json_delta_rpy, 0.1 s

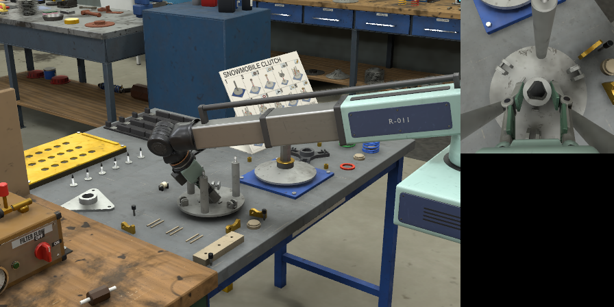R 738 115 43, -23 -53 -82, -92 40 0, 47. Base. Camera -334 1342 795, 59 -72 -36, -78 -62 -2

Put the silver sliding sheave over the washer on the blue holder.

{"arm": {"position": {"x": -0.2, "y": 0.1, "z": 6.8}, "grip": 0.39}}
